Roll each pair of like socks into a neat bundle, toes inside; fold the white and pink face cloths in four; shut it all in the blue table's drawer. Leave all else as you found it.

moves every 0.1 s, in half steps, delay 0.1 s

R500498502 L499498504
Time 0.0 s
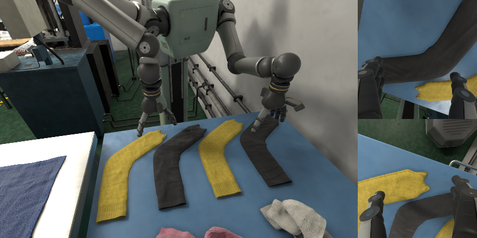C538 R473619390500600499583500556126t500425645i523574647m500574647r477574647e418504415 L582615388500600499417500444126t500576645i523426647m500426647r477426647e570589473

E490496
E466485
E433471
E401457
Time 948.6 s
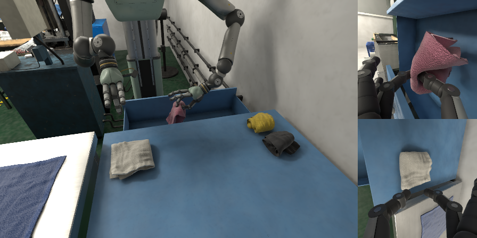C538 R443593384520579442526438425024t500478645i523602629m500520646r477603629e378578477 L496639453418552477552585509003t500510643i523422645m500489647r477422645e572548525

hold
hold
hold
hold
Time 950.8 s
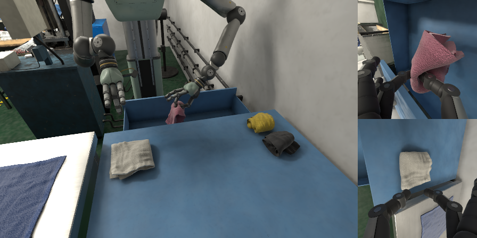C538 R443593384520579442526438425024t500478645i523602629m500520646r477603629e378578477 L494636450434565463567574510003t500510643i523422645m500490647r477422645e575545531

L491490493494492486500
L491490493494492486500
L493492494496492484500
L493492494496492484500
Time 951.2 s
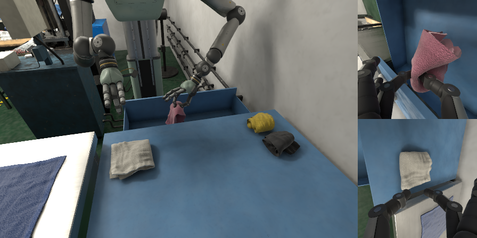C538 R443593384520579442526438425024t500478645i523602629m500520646r477603629e378578477 L494635449444570456574566512003t500510643i523422645m500490647r477422645e575545532

L491492493494492486500
L491492495494492486500
L491492495494492486500
L493492494492492485500
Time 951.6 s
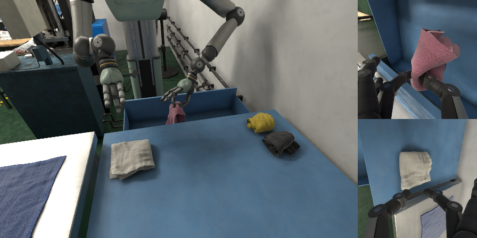C538 R443593384520579442526438425024t500478645i523602629m500520646r477603629e378578477 L492633447454574450580559514003t500510644i523422645m500490647r477422645e574547533

L495494495490494485500
L496496493489494487500
L494496492491494487500
L494496492492496485500
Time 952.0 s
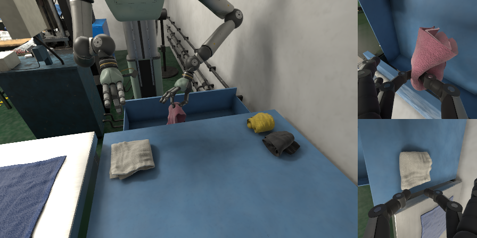C538 R443593384520579442526438425024t500478645i523602629m500520646r477603629e378578477 L492633445464574443585551514003t500510644i523422645m500491647r477422645e572550533

L496494493490496485500
L495496495489494487500
L493496494489494487500
L493496494489494487500
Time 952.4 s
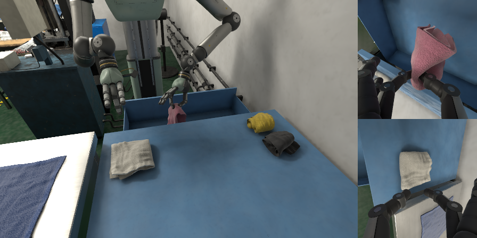C538 R443593384520579442526438425024t500478645i523602629m500520646r477603629e378578477 L491632443474573436589543513002t500510644i523422645m500491647r477422645e569554534

L496496493490494485500
L496498493490496485500
L496498493490496485500
L494496492489494487500e479522492
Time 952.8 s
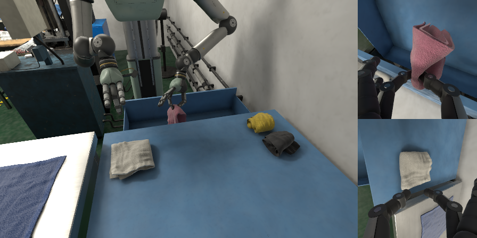C538 R443593384520579442526438425024t500478645i523602629m500520646r477603629e378578477 L491632441484570430593535514002t500510644i523422645m500491647r477422645e565558534

L493496494489494487500e477524492
L496494493489494487500
L495496495490494485500
L496496493490494485500
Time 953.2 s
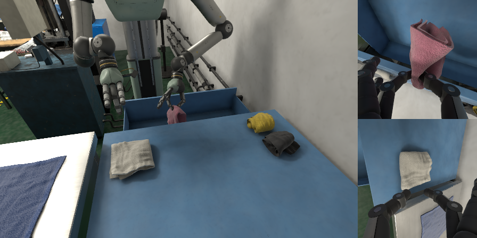C538 R443593384520579442526438425024t500478645i523602629m500520646r477603629e378578477 L490631439494566425595527515002t500510644i523422645m500491646r477422645e559564533

L496498493491494487500
L497498497494498492500
hold
hold
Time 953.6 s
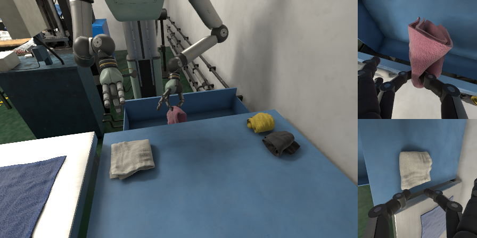C538 R443593384520579442526438425024t500478645i523602629m500520646r477603629e378578477 L490631437499563422596521516002t500510644i523422645m500491646r477422645e555567532

hold
hold
hold
hold
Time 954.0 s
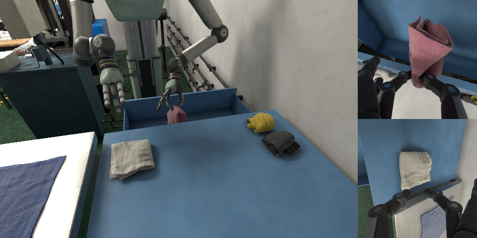C538 R443593384520579442526438425024t500478645i523602629m500520646r477603629e378578477 L490631438499562422596521516002t500510644i523422645m500491646r477422645e555567532

hold
hold
hold
hold
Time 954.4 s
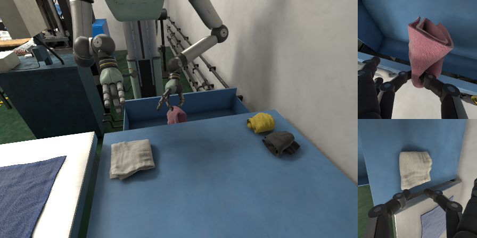C538 R443593384520579442526438425024t500478645i523602629m500520646r477603629e378578477 L490631438499562422596522516002t500510644i523422645m500491646r477422645e555567532

hold
hold
hold
hold
hold
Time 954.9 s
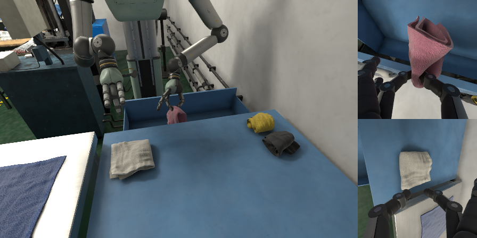C538 R443593384520579442526438425024t500478645i523602629m500520646r477603629e378578477 L490631438499562422596522516002t500510644i523422645m500491646r477422645e555567532

hold
hold
hold
hold
